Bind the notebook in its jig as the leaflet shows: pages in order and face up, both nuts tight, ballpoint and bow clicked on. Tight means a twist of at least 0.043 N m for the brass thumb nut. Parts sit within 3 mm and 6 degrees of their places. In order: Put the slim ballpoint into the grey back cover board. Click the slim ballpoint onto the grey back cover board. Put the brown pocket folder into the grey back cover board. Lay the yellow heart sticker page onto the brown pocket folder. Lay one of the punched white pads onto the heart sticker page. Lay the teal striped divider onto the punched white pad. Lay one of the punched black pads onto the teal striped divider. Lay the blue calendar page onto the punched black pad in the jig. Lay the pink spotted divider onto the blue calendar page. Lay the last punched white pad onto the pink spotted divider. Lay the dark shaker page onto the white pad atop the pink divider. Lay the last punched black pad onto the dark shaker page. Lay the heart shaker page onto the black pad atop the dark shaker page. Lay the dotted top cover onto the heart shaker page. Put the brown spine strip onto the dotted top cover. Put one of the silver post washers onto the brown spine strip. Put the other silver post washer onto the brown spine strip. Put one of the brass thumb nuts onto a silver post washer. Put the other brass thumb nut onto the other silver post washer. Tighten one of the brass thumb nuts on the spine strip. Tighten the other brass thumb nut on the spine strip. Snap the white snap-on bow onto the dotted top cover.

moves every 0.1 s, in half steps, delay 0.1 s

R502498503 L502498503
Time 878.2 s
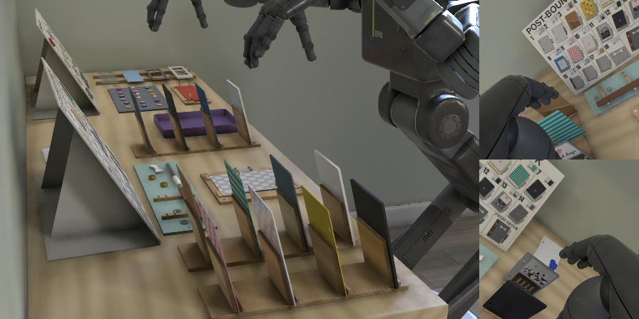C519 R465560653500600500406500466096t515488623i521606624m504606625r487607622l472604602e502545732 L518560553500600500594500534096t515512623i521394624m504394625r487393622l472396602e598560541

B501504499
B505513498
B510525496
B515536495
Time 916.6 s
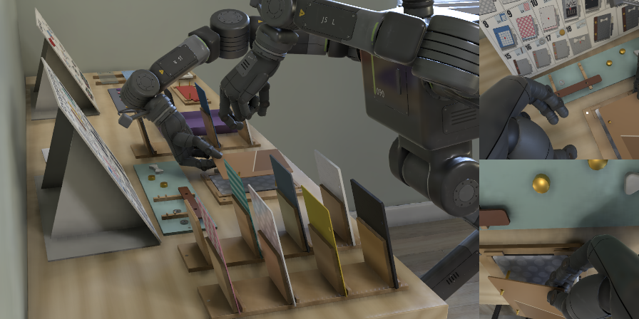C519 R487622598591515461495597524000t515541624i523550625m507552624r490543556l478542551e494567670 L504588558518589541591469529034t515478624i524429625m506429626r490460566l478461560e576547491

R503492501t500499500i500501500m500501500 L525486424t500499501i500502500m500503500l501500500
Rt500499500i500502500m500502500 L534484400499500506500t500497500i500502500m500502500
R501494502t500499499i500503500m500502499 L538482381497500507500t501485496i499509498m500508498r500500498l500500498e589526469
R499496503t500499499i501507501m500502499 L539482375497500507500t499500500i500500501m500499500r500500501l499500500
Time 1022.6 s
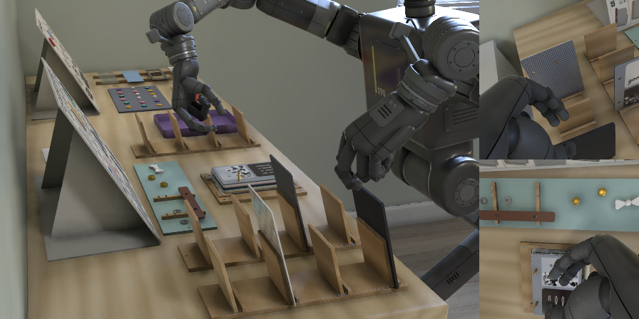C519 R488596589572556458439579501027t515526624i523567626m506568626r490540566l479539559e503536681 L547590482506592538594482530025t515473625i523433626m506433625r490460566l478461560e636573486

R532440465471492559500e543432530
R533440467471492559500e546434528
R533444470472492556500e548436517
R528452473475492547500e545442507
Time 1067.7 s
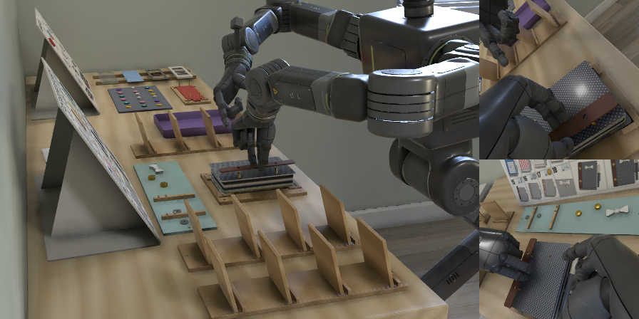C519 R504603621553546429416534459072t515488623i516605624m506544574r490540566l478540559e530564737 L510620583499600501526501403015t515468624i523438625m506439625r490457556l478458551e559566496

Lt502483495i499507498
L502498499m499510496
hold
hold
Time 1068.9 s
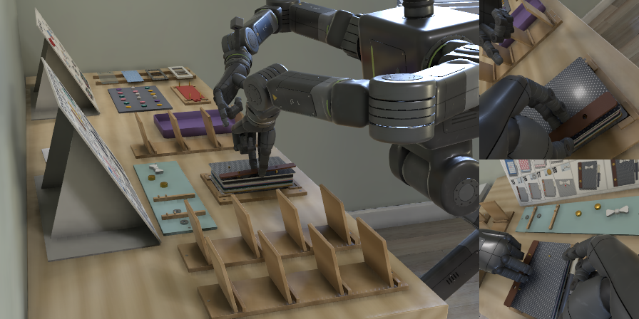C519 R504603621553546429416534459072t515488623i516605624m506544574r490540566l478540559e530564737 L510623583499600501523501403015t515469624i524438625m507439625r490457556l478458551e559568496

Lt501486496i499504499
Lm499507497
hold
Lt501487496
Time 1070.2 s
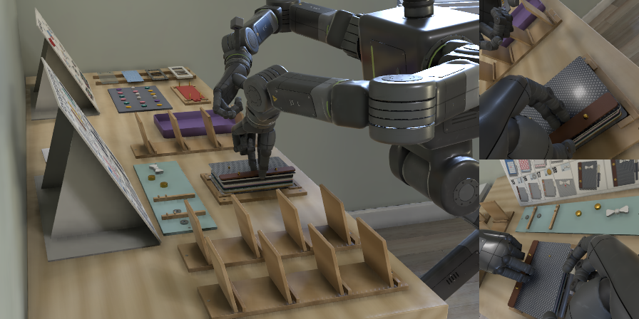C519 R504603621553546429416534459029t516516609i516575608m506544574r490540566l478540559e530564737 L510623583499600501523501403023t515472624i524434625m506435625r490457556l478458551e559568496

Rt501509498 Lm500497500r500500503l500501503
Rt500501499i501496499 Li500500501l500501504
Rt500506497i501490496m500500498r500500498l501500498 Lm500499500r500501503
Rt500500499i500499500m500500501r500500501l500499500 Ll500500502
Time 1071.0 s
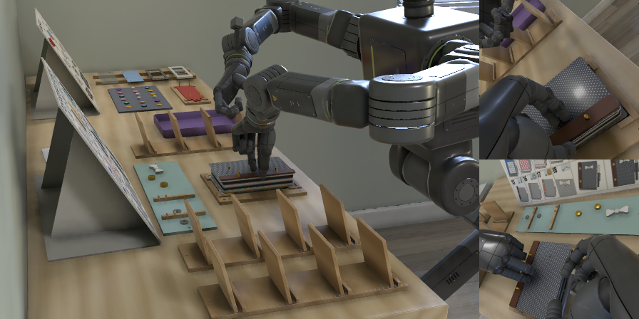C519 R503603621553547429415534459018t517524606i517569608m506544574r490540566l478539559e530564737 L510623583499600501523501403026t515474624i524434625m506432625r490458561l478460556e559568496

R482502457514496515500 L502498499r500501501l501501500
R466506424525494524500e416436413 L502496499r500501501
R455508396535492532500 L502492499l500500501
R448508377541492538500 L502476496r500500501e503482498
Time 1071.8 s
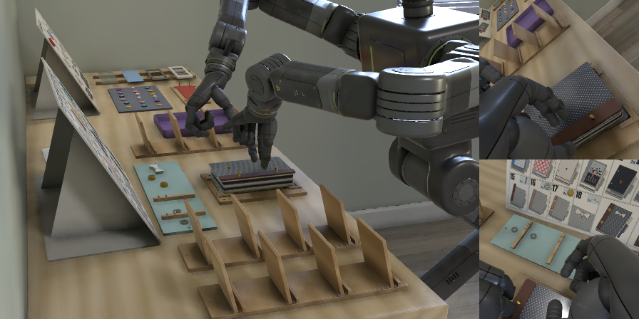C519 R485609585531588465410516460018t517524607i517569608m506544574r490540566l479539559e503539687 L511614576502600506533505406026t515474624i524433625m506432625r490459564l478461558e567565491

R448514370541492542500e495480306 L536468389524452485500
R448522377540492541500e500520317 L537470386525450484500
R450532392538492537500e509540335 L536472389524450482500
R459552422527494528500 L534470390524450482500
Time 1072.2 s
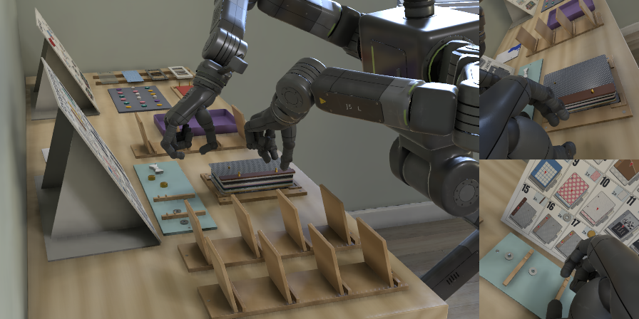C519 R474613562508599492410504457018t517524607i517570608m506544574r490540566l479539559e502539652 L519609555507597525563515424026t515474624i524433625m506432625r490459566l479461559e593567482

R469568451516496518500e504560414 L534470390524452482500
R479570478e491568460 L537472394525452484500
R487558494502500503500e486568485 L534474400524454485500
R494536502 L528480421517464486500
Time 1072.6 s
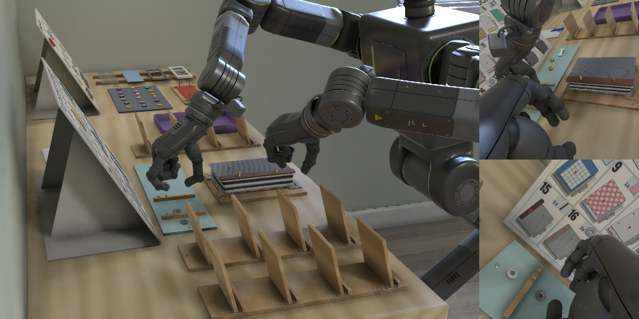C519 R469626555501600500410501456018t517524607i517570608m506544574r490540566l479539559e502551641 L525603534507590543585517451026t515474624i524433625m506432625r490459566l479461559e616569481

L518482443512476490500
L511490472506488494500
hold
hold
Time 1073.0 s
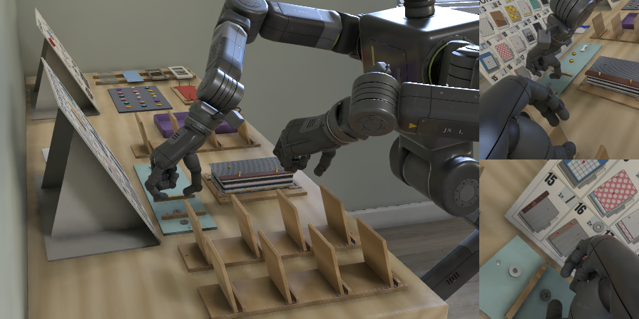C519 R469628555500600500410500456018t517524607i517570608m506544574r490540566l479539559e501553641 L528601526505587549591516462026t515474624i524433625m506432625r490459566l479461559e623570482

hold
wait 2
R500496504 L500498504
R499496506
hold
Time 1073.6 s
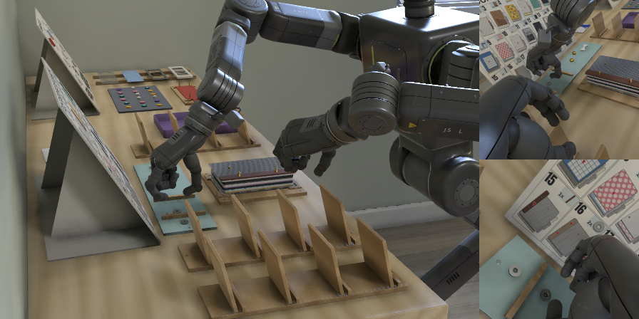C519 R469628555500600500410500456018t517524607i517570608m506544574r490540566l479539559e501553641 L528601527506587549591515462026t515474624i524433625m506432625r490459566l479461559e622570482

hold
hold
R504516502t500503500i500497500
R507532503t501505500i501495500
R507540503i501495500
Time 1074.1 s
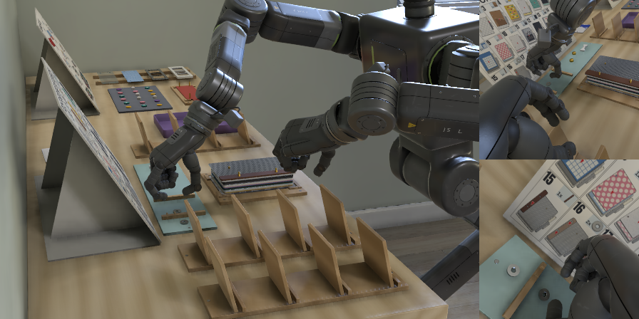C519 R469630555500600500410500456016t517526607i517568608m506544574r490540566l479539559e501555641 L528601527506587549591515462026t515474624i524433625m506432625r490459566l479461559e622570482

R502530503i500495500
R501518502t500502500i500495500
R501508502i501495500e497518499
Rt500503500i501495500e497516502
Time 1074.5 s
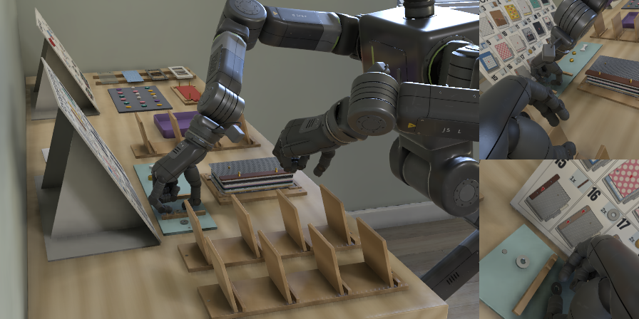C519 R469636555500600500410501456008t518530607i518562608m506543574r490540566l479539559e500558640 L527601527506587549591515462026t515474624i524433625m506432625r490459566l479461559e622570482

Rt500503500i501495500
Rt500504500i500495500
Rt500500499i500499499
Rt500502498i500497498m500500499r500500498l500500499
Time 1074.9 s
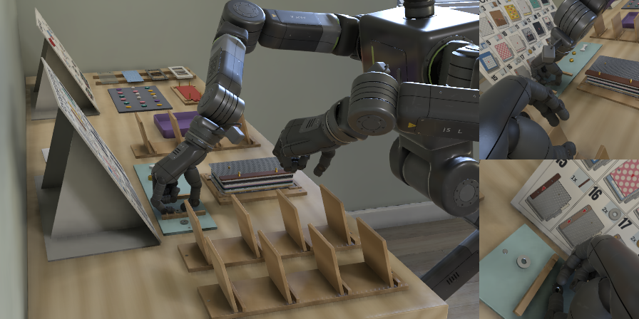C519 R469635555500600500410500456004t517532607i518558609m506543574r490540566l479539559e500559641 L528601527506587549591515462026t515474624i524433625m506432625r490459566l479461559e622570482

Rt501503497i501496497m500500497r500500497l501500497
Rr500500497
Rt500503498m500500497r500500497l501501497
R501494502m500500497r500500497
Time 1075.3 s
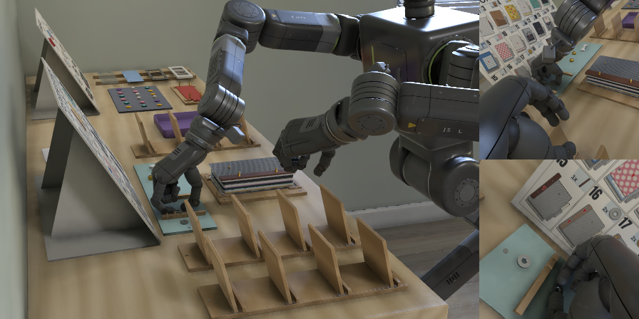C519 R469636555500600500410500456004t518532606i519558608m506544572r490540563l479539557e500559641 L528601527506587549591515462026t515474624i524433625m506432625r490459566l479461559e622570482

R501488502m500500497r500500497l500500498e498506504
R501470502m500500497r500500497l500500498
R502454503
R503430505498498501500m500500497r500501498l500501498
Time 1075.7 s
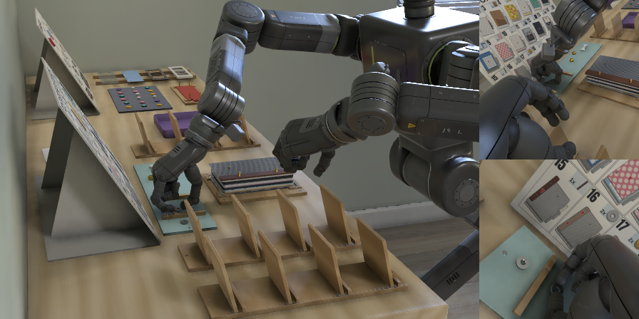C519 R469633555500600500410501456004t518533607i519558608m506544568r490540560l479540554e500558642 L527601527506587549591515462026t515474624i524433625m506432625r490459566l479461559e622570482

R512418511
R530422533500494500500
R553438554500490500500m500501499r500501499
R573460574500488500500
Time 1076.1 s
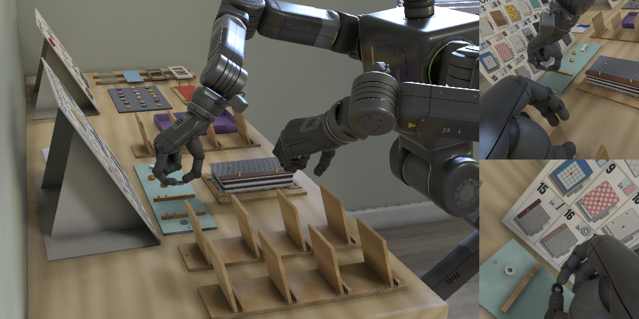C519 R473619559500600500412500453004t518533607i519558608m506544565r490541558l478541552e499548650 L528601527506587549591516462026t515474624i524433625m506432625r490459566l479461559e622570482

R585478585500486500500
R589490591502486499500
R583498585502486499500
R566514567502488499500
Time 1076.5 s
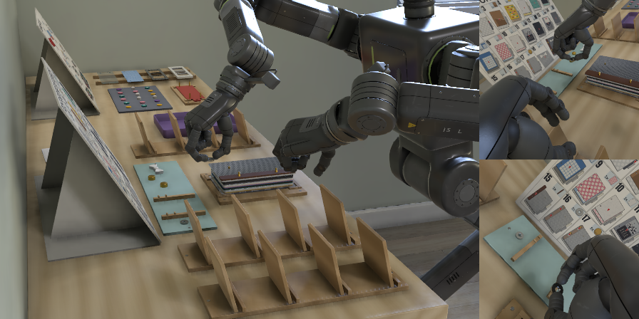C519 R488614575499600500416499446004t518533607i519558608m506545565r490542558l478541552e499542666 L528601527506587549591515462026t515474624i524433625m506432625r490459566l479461559e622570482

R546530546501492497500e498504530
R526538526501494497500
R512534511
R503524505
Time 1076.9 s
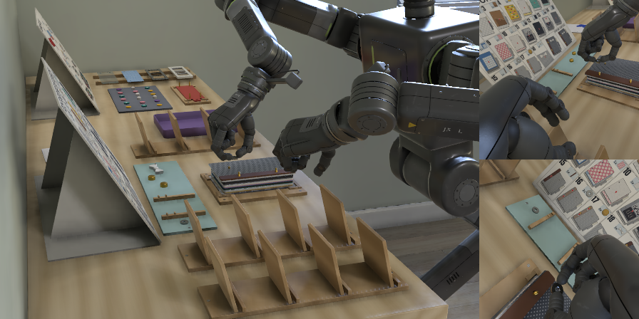C519 R496620582500600500419500441004t518533607i519558608m506545565r490542558l478541552e498544670 L527601527506587549591515462026t515474624i524433625m506432625r490459566l479461559e622570482

R501512502
hold
hold
hold
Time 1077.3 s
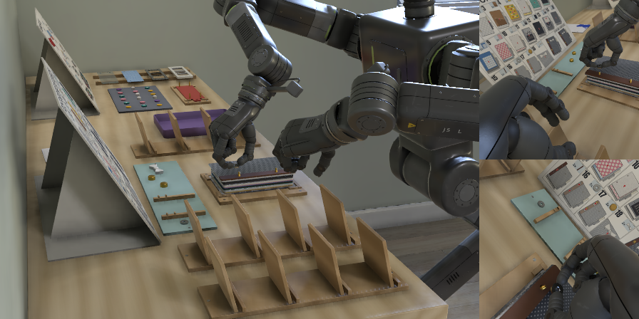C519 R496622582500600500419500441004t518533607i519558608m506545565r490542558l478541552e498545670 L528601527506587549591515462026t515474624i524433625m506432625r490459566l479461559e622570482

R505500497
R509502492
R512502490
R511502491
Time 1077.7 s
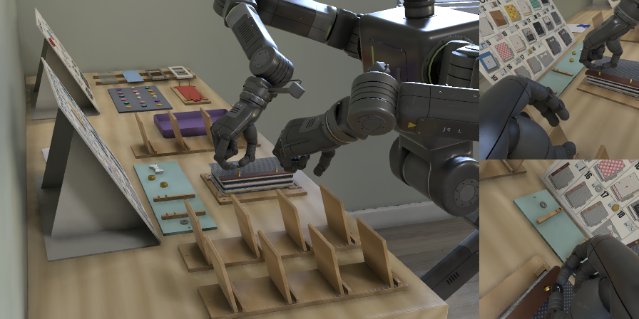C519 R498623581500600500419500441004t518533607i519558608m506545565r490542558l478541552e498545668 L527601527506587549591515462026t515474624i524433625m506432625r490459566l479461559e622570482

R508506495
R504510500
R501512502
R499510503
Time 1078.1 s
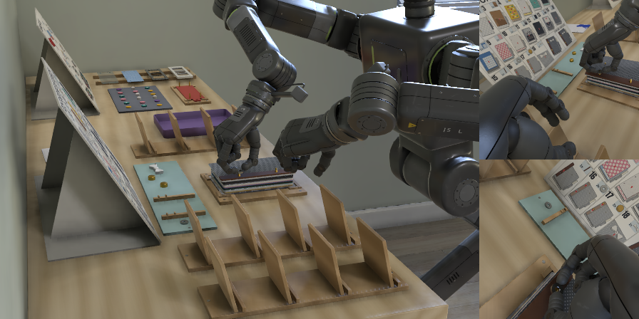C519 R499625580500600500419500441004t518533607i519559608m506545565r490542558l478541552e498547666 L527601527506587549591515462026t515474624i524433625m506432625r490459566l479461559e622570482

R501506502
hold
Rt499501499
hold
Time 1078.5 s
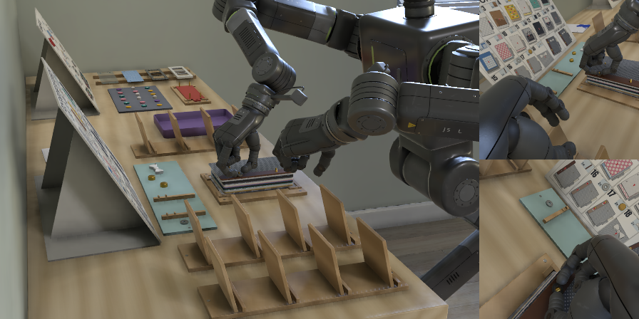C519 R498626580500600500419500441004t518533607i519559608m506545565r490542558l478541552e497547666 L527601527506587549591515462026t515474624i524433625m506432625r490459566l479461559e622570482

hold
Ri500498499
Rt501500500i500500501
Rt500499500i500501500
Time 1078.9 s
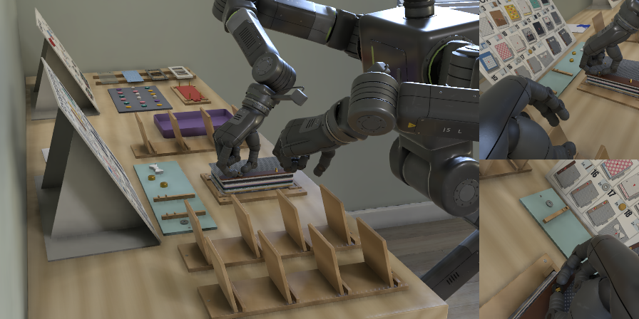C519 R498626580500600500419500441004t517533607i518559608m506545565r490542558l478541552e497547666 L527601527506587549591515462026t515474624i524433625m506432625r490459566l479461559e622570482

Rt500498500i500502500
Rt500497500i500503499
Rt500494500i499507500m500499503r500500502l500500502
Rt500493500i499509500m500499506r500499504
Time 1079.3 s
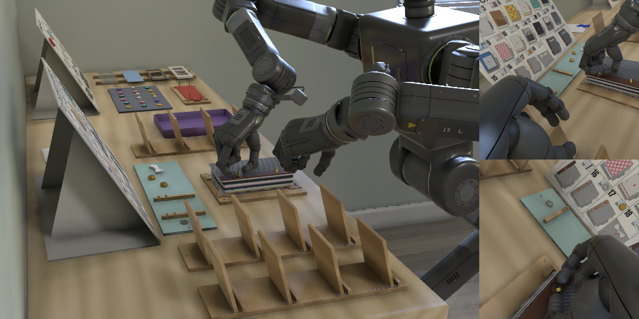C519 R499626580500600500419500441010t518529607i518563608m506544565r490542558l478541553e497547666 L528601527506587549591515462026t515474624i524433625m506432625r490459566l479461559e622570482

Ri499507500m500500506l500499505
Rt499498500m500500506
Rr500500502l500500503
R501496502r500500502l500500502
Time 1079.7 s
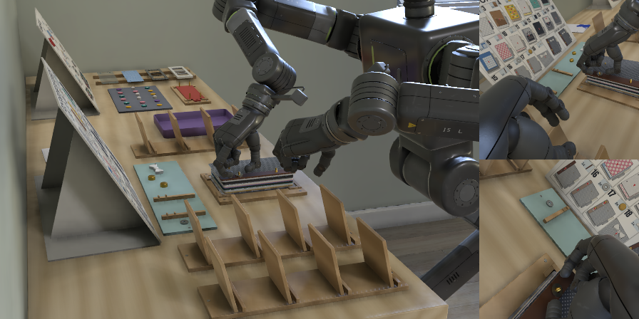C519 R499626580500600500419500441018t517524607i517569608m506544573r490541562l478540557e497547666 L527601527506587549591515462026t515474624i524433625m506432625r490459566l479461559e622570482

R501494502m500500501r500500502
Rr500500502
R500494504r500500502
R500484504l501499501
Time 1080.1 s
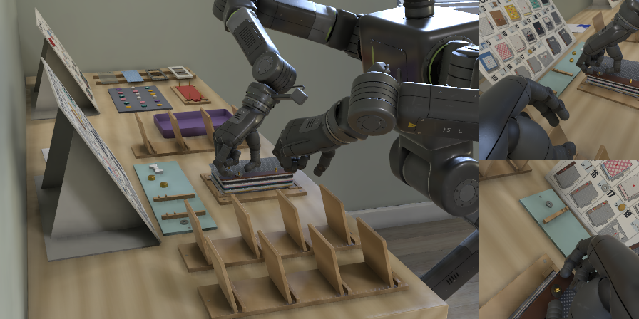C519 R499625580500600500419500441018t517524607i517569608m506544574r490541565l478540559e497547666 L527601527506587549591515462026t515474624i524433625m506432625r490459566l479461559e622570482

R502462503r500499501
R488452481501504502500
R464454447501508502500
R441470414500512500500
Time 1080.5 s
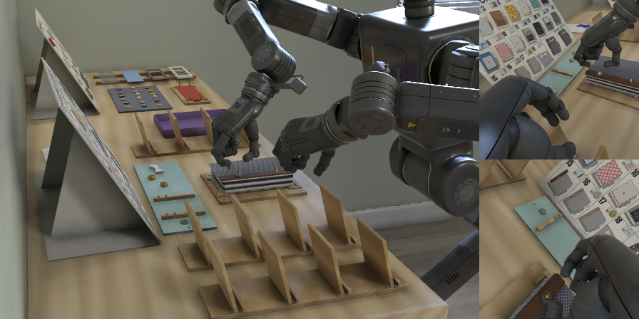C519 R496618576500600500418500443018t517524607i517569608m506544574r490540566l479539560e499543664 L528601527506587549591515462026t515474624i524433625m506432625r490459566l479461559e622570482

R428480394500514500500
R423490388498514501500
R422492386498514501500
R431508399498512501500e518562398
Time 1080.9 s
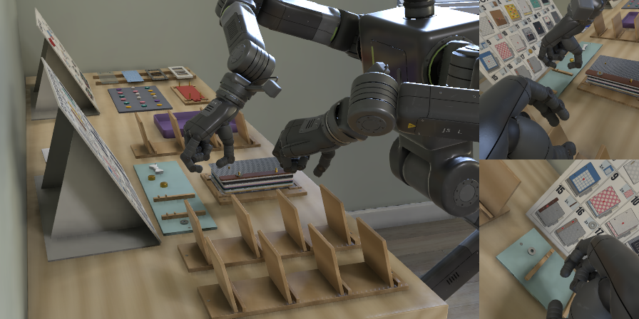C519 R481616554501600501413501451018t517524607i517570608m506544574r490540566l479539560e501548644 L527601527506587549591515462026t515474624i524433625m506432625r490459566l479461559e622570482

R446534423498510501500e511594417
R464558452499508503500e507600448
R482564479e503584472 L500498504
R495548496e501558490
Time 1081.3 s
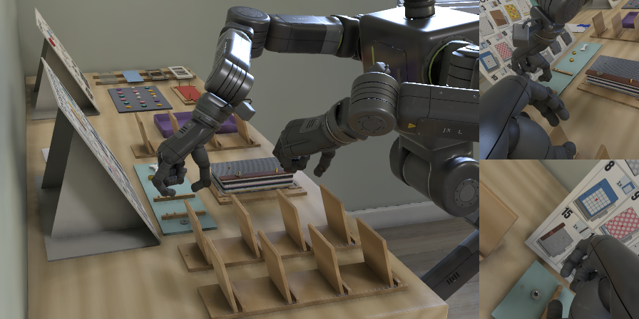C519 R473625543501600501411501455018t517524607i517570608m506544574r490540566l479539560e503564633 L527601527506587549591515462026t515474624i524433625m506432625r490459566l479461559e622570482

R502524503
hold
hold
hold
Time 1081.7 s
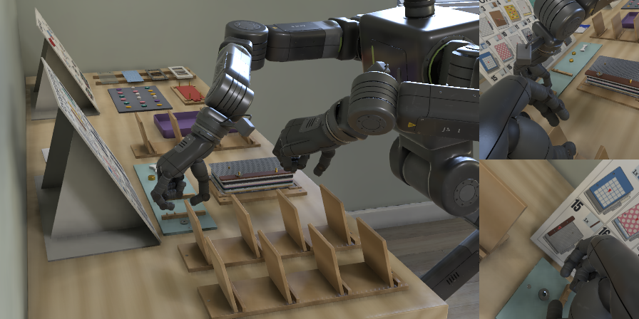C519 R473628543500600500410500455018t517524607i517570608m506544574r490540566l479539560e503568633 L528601527506587549591515462026t515474624i524433625m506432625r490459566l479461559e622570482

R502516503t501503500i500497500e500522500
R504534502t501505500i500495500e500542500
R505540504i501495500e500548500
R502530503i500495500e502538499
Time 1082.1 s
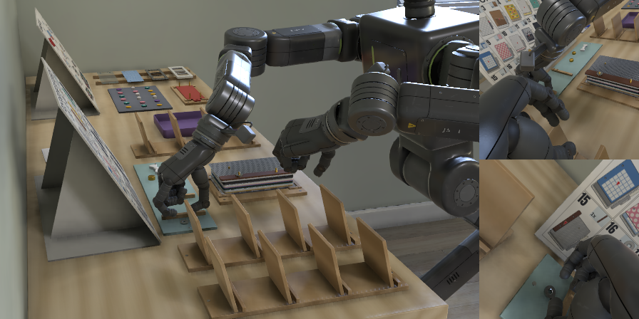C519 R473633543500600501410500455012t517528607i517565608m506544574r490540566l479539560e502574633 L527601527506587549591515462026t515474624i524433625m506432625r490459566l479461559e622570482

R501516502t500502500i501495500e504526500
R501508502t500502500i501495500e503520498
Rt500503500i501495500
Rt500503500i500495500
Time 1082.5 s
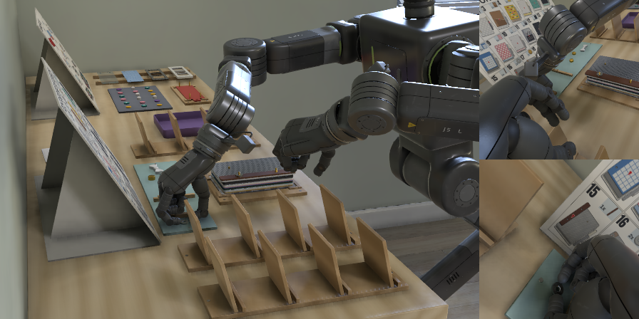C519 R473636543500600500410500455006t518531607i519559608m506544574r490540566l479539560e503578633 L528601527506587549591515462026t515474624i524433625m506432625r490459566l479461559e622570482

Rt500503500i500495500
Rt500500499i500499499
Rt501503498i501497498m500500498r500501498l500501498
Rm500500497r500500497l501500497
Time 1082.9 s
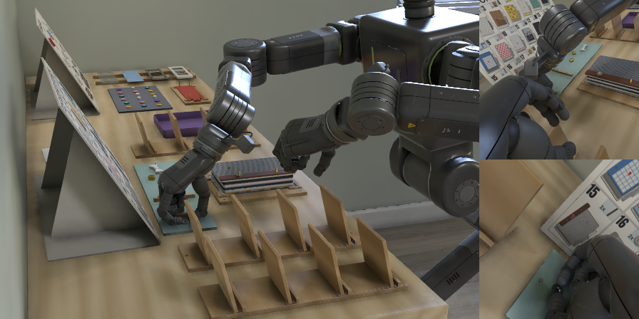C519 R473636543500600500410500455005t518532606i519558608m506544574r490540565l479539559e503578633 L527601527506587549591515462026t515474624i524433625m506432625r490459566l479461559e622570482

Rt500504498i500496498m500500497r500500497l501500497
Rm500500497r500500497l500500497
R499496503i501495498m500500497r500500497
R499488503m500500497r500500497l500500498
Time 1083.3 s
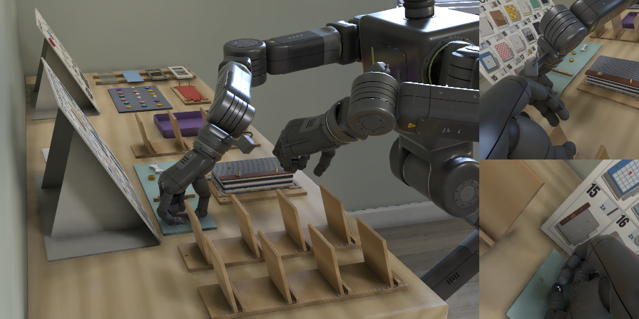C519 R473636543500600500411500455004t518533607i518559608m507544569r490540561l479539555e503578633 L528601527506587549591515462026t515474624i524433625m506432625r490459566l479461559e622570482

R499468503m500500497r500501497l500501498
R502444503
R508420509m500500497l500501498
R519412519499498498500m500501498r499501499
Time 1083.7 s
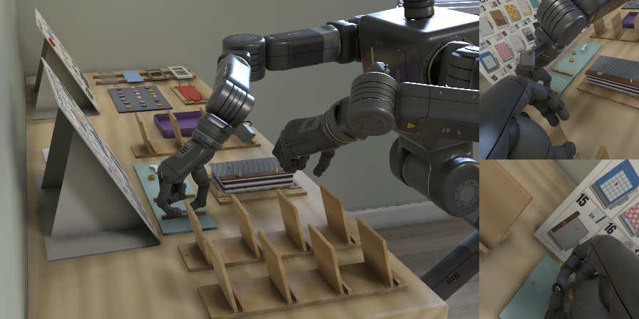C519 R474627543500600500410500455004t518533606i519559608m507544566r491541558l478540553e502573634 L527601527506587549591515462026t515474624i524433625m506432625r490459566l479461559e622570482

R543424546499494498500
R568448573500492500500
R586472594500490500500
R594484603500490500500e478494588
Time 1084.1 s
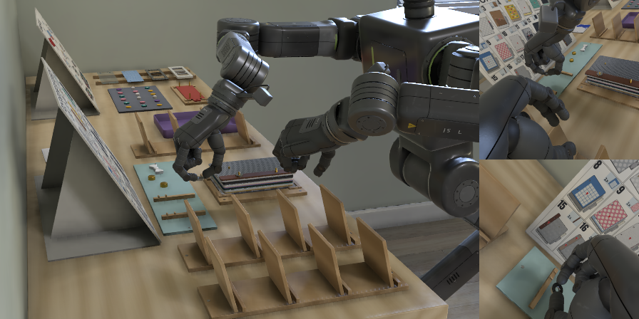C519 R485616555499600500413499451004t518533606i519559608m507545565r490542558l478541552e497566647 L527601527506587549591515462026t515474624i524433625m506432625r490459566l479461559e622570482

R598492606502490499500
R598494606502490499500
R597496604501490497500
R592498600501490497500
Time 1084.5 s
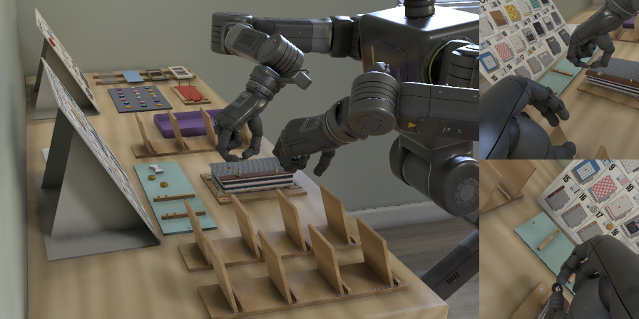C519 R503614575499600499416499446004t518533606i519559608m507545565r490542558l478541552e494565663 L527601527506587549591515462026t515474624i524433625m506432625r490459566l479461559e622570482

R577512584502490499500
R560528564502492499500
R534538535
R514538515
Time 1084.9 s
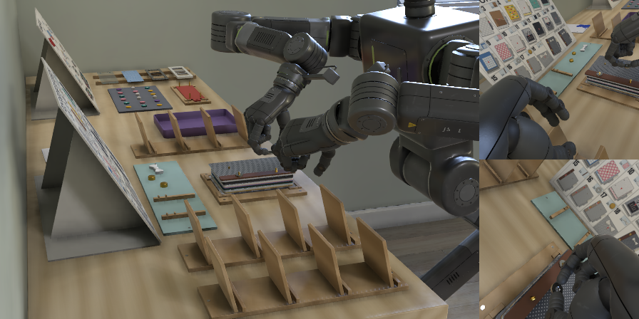C519 R515619588499600499419499441004t518533606i519559608m507545565r490542558l478541552e494567671 L528601527506587549591515462026t515474624i524433625m506432625r490459566l479461559e622570482

R502528503502498499500
R501514502
hold
hold
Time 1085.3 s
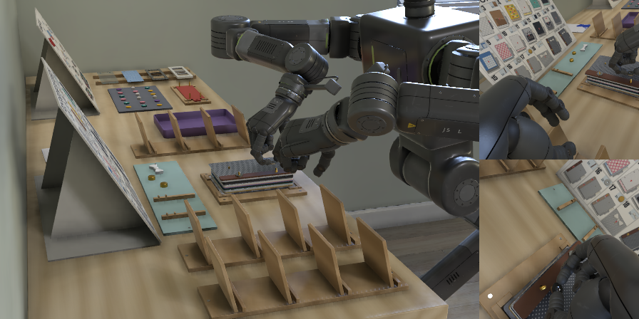C519 R516623588500600500419500441004t518533606i519559608m507545565r490542558l478541552e494570671 L527601527506587549591515462026t515474624i524433625m506432625r490459566l479461559e622570482

Rt499502499i501494497l500501500
hold
hold
R505500497
R509502492
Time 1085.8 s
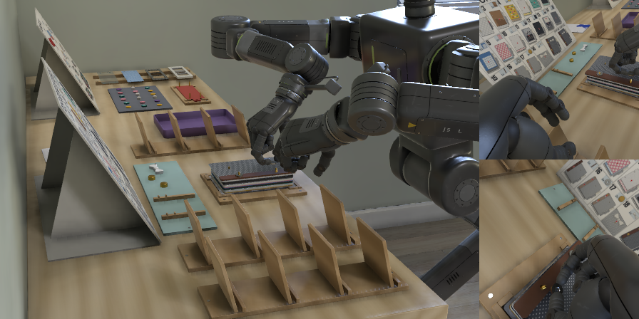C519 R516623588500600500419500441004t517532607i519558608m507545565r490542558l478542552e494570671 L527601527506587549591515462026t515474624i524433625m506432625r490459566l479461559e622570482

R512502490t500501499i501496498
R511504491m500499501r500500501l501499501
R507506496m500499502r500500502l501499502
R503510501i500496498m500500502
